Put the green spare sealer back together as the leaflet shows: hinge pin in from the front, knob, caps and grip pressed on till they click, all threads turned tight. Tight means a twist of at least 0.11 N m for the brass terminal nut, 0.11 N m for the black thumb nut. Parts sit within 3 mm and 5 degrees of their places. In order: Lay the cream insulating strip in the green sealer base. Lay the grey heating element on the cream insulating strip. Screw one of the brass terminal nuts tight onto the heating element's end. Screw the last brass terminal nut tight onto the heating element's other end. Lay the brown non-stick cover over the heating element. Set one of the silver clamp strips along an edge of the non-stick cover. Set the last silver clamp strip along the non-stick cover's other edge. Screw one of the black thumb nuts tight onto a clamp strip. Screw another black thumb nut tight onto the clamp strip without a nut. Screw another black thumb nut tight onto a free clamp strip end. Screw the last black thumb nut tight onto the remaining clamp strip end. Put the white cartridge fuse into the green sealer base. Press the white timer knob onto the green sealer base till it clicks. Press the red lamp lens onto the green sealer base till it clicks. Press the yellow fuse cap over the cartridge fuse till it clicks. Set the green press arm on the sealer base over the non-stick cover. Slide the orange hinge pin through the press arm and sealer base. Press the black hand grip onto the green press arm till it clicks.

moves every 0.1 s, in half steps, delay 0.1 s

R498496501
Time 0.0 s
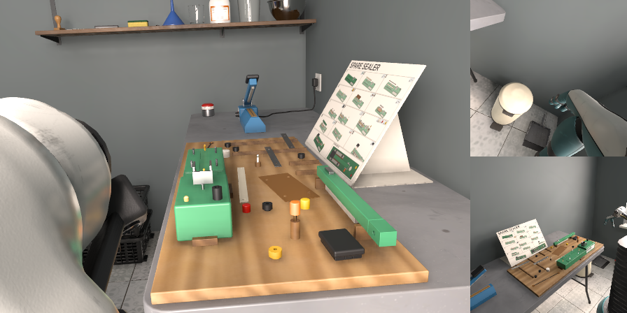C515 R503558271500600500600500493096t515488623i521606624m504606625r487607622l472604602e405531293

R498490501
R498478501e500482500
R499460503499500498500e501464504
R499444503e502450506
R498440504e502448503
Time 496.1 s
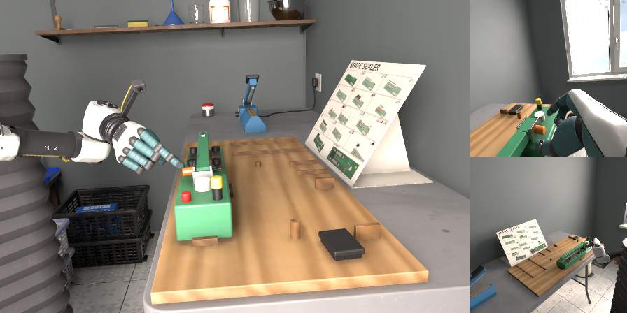C515 R471546420580557481502466406030t515517626i516579628m505544587r490540566l478539559e377517399

Ri505511497m501540509
Rm501520500
Ri502503499
hold
hold
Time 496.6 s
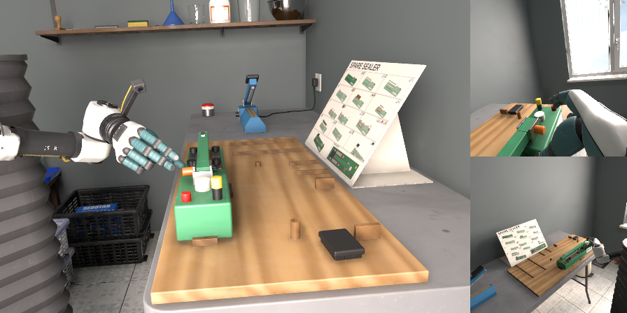C515 R471546420580557481502466406096t515488623i524605624m506606625r490540566l478539559e377517399

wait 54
R508474502503502508500t500511501i500490501m500493500
R522452497506502515500t500516501i500483501m500488500
R555440491507502524500t500515501i500485501m500488500
R586446484510500532500t500512500i500488500m500488500
R613458480511494536500t500506500i500494500m500488500
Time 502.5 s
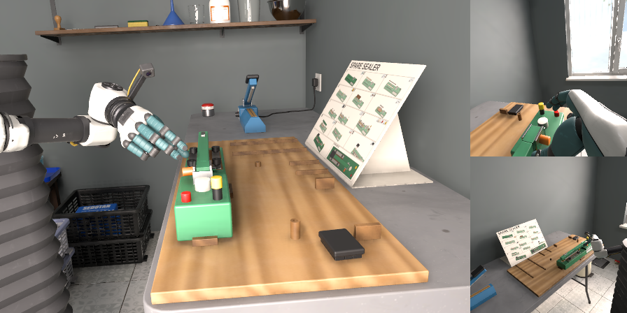C515 R475540419574565482504469405076t515502624i524591625m506596625r490540566l478539559e384515396

R624476475510486539500t500505500i500498500m500499500
R623490471506474540500t501510500i500495500m500497500r500501498l500500499
R618498470505464538500t500502500i500498500r500501500l501500500
R606506470502456535500t500506500i500495500m500494500r500500499l501500499
R593512472501450533500t500496500i500502500m500497500r500500501l500500501
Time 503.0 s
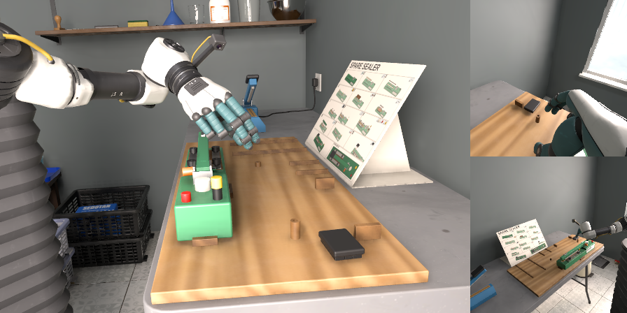C515 R505536413550586497528480406057t515513624i524583625m506588625r490540565l478539559e418495380

R580516471498448528500
R571518473495448525500l500500501
R563522471494446523500t500498500
R557524470492444520500
R547528465490444517500
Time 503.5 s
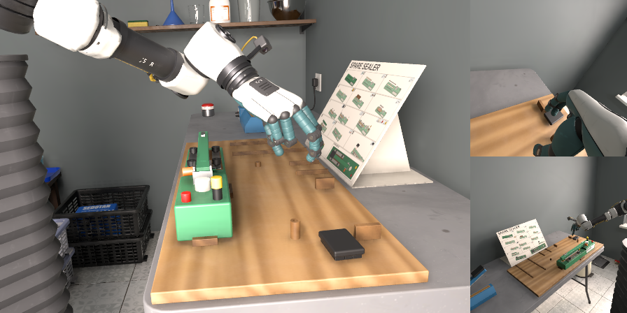C515 R525540406525596511569490429060t515510624i524584625m506585625r490540566l479539560e432473373

R534532462489444515500
R516534460487444514500
R503536459486444512500
R492534460484448509500
R485530464486450507500
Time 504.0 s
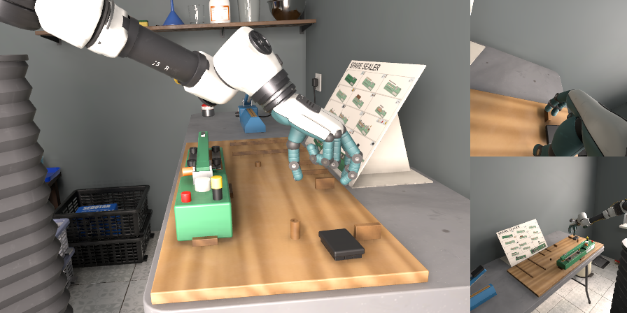C515 R533549397506600508596497471060t515510625i524585625m506585625r490540566l479539560e433473375

R483522473489460505500
R486512483492472503500
R489506491496486501500
hold
hold
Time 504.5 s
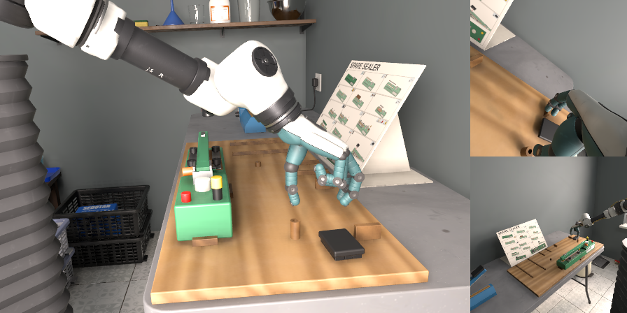C515 R530555390500600500600500501060t515510625i524585625m506585625r490540566l479539560e433473374

hold
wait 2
R495494503
R492494503
hold
hold
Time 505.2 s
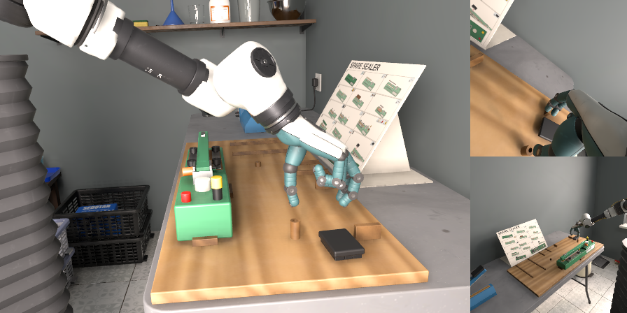C515 R530555390500600500600500501060t515510625i524585625m506585625r490540566l479539560e433472373

hold
B498499501
B494495504
B488489508
B481484511
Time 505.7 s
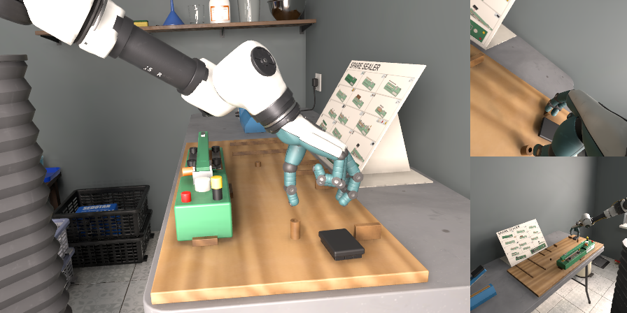C515 R530554390500600500600500502060t515510625i524585625m506585625r490540566l479539560e433472372

B476481513
R495496496500500500500 B473478515
B472476516
B473477516
B475479515
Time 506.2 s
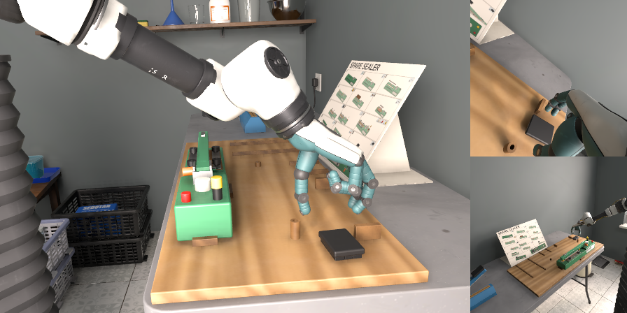C515 R533555382500600500600500507060t515510625i524585625m506585625r490540566l479539560e437472361

B479483512
B484487509
B491492505
hold
hold
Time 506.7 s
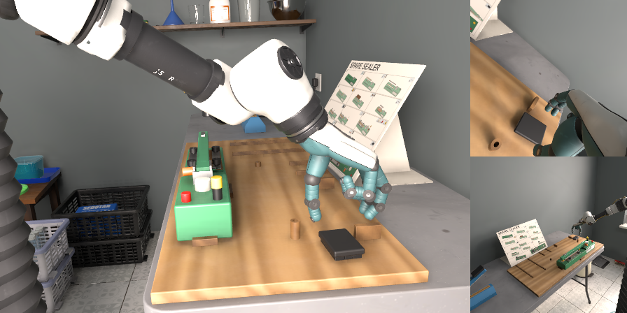C515 R536555377500600500599500510060t515510625i524585625m506585625r490540566l479539560e441472351

hold
hold
hold
hold
hold
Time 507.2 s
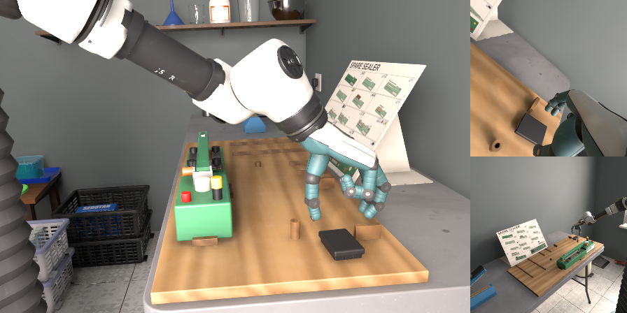C515 R536555377500600500599500510060t515510625i524585625m506585625r490540566l479539560e441472351

hold
hold
R497510502
R499528503500498500500
R501540504
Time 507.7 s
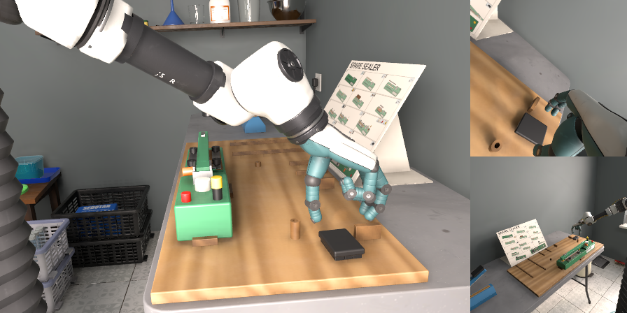C515 R536556377500600500599500511060t515510625i524585625m506585625r490540566l479539560e440473352

R502538506500498500500
R498530504
R497522502
R498518501
R497516502
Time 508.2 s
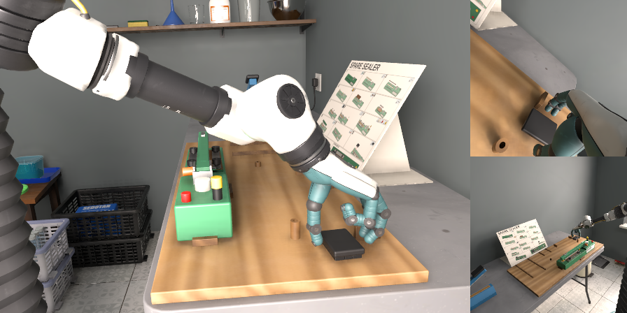C515 R536565378500600500599500512060t515510625i524585625m506585625r490540566l479539560e439485360

R497508502
hold
hold
Rt500505500i500495500m500495500
hold
Ri500495500m500495500
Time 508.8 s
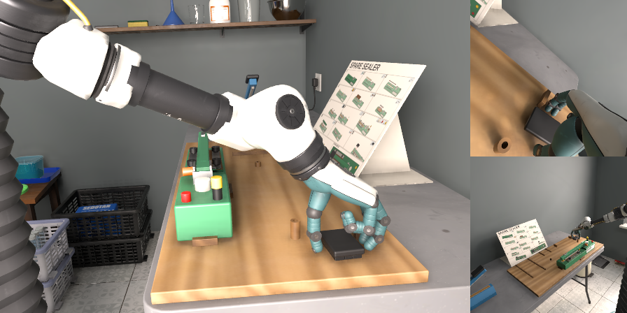C515 R537568378500600500599500512059t515510625i524584625m506584625r490540566l479539560e438487362

Rt500504500i500495500m501495500
Rt500504500i500495500m501495500
Ri500495500m500495500
Rt500504500i500495500m500495500
Rt499500500i500501500m500499500
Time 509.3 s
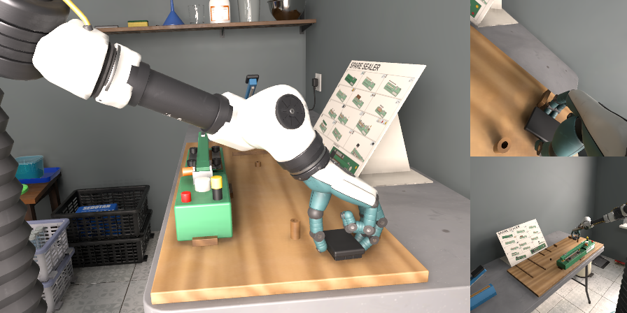C515 R537568378500600500599500512044t515516625i524576625m507576625r490540566l479539560e438487362

Rt500507499i500498500m500497499r500500499l500500499
Rt501515497i499495499m500494498r500500497l501500497
Rt502520496i499491498m499491497
Rr500500497
Rt501519496i499489498m500489497r500500497l501500497
hold
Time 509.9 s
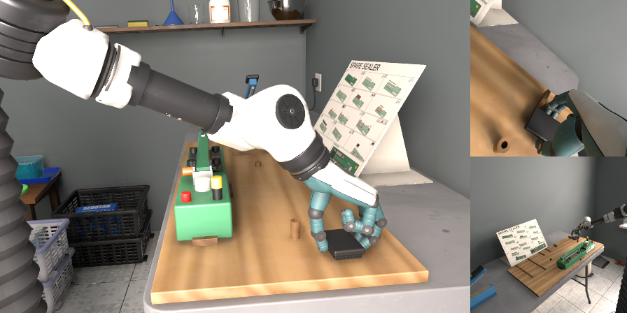C515 R537568378500600500599500512041t516519624i523575625m506574625r490540563l479539557e438487362

Rr500500497
Rr500501497l500500498
R497484502
R495464503
R486446519i499491498r500501498l500501498
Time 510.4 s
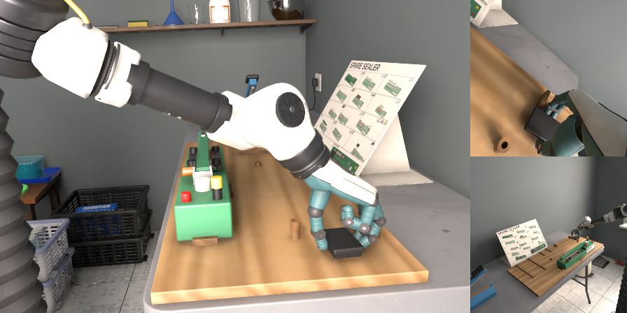C515 R537566378500600500599500512041t515518624i523574625m507574625r490541559l479539553e438487362

R471440547
R456444577499500503500
R445456599501502504500m499490498r500501498l500501499
R440466610
R439470615502502503500
